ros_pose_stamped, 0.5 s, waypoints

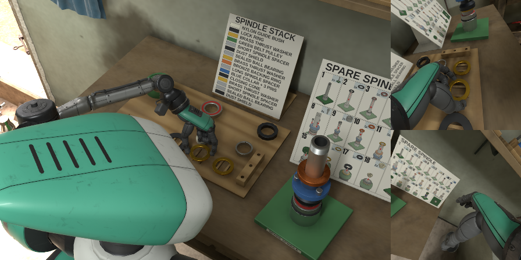R 467 -406 405, 2 0 -100, 100 3 2, 96, tips 15 -12 123, 21 106 124, 4 106 125, -13 107 122, -28 104 102. L 489 201 32, -27 -17 -95, -49 87 -2, 35, tips 15 -11 124, 15 -80 125, 6 -44 67, -9 -40 59, -21 -40 54. Base. Camera -149 -341 1050, 51 44 -74, 61 -79 -5
right_pose: {position: {x: 0.4667, y: -0.4063, z: 0.4045}, orientation: {x: 0.696, y: 0.718, z: 0.007, w: 0.007}}
right_gripper: {position: 0.0960}
right_thumb: {thumb_x: 0.0149, thumb_y: -0.0120, thumb_z: 0.1231}
right_index: {index_x: 0.0211, index_y: 0.1056, index_z: 0.1242}
right_middle: {middle_x: 0.0039, middle_y: 0.1063, middle_z: 0.1253}
right_ring: {ring_x: -0.0125, ring_y: 0.1067, ring_z: 0.1216}
right_little: {little_x: -0.0281, little_y: 0.1044, little_z: 0.1022}
left_pose: {position: {x: 0.4894, y: 0.2014, z: 0.0325}, orientation: {x: 0.250, y: -0.955, z: 0.049, w: 0.154}}
left_gripper: {position: 0.0353}
left_thumb: {thumb_x: 0.0153, thumb_y: -0.0115, thumb_z: 0.1243}
left_index: {index_x: 0.0149, index_y: -0.0799, index_z: 0.1254}
left_middle: {middle_x: 0.0064, middle_y: -0.0438, middle_z: 0.0670}
left_ring: {ring_x: -0.0095, ring_y: -0.0399, ring_z: 0.0594}
left_little: {little_x: -0.0212, little_y: -0.0399, little_z: 0.0539}
base: {forward: 0.0000, left: 0.0000, turn_left: 0.000}

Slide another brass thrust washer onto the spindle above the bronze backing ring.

right_pose: {position: {x: 0.4663, y: -0.4065, z: 0.4047}, orientation: {x: 0.696, y: 0.718, z: 0.007, w: 0.008}}
left_pose: {position: {x: 0.5025, y: 0.1540, z: 0.1326}, orientation: {x: 0.250, y: -0.955, z: 0.049, w: 0.154}}
left_gripper: {position: 0.0205}
left_thumb: {thumb_x: 0.0157, thumb_y: -0.0269, thumb_z: 0.1224}
left_index: {index_x: 0.0162, index_y: -0.0653, index_z: 0.1234}
left_middle: {middle_x: 0.0064, middle_y: -0.0448, middle_z: 0.0630}
left_ring: {ring_x: -0.0100, ring_y: -0.0413, ring_z: 0.0567}
left_little: {little_x: -0.0213, little_y: -0.0412, little_z: 0.0512}
base: {forward: 0.0000, left: -0.0001, turn_left: 0.000}
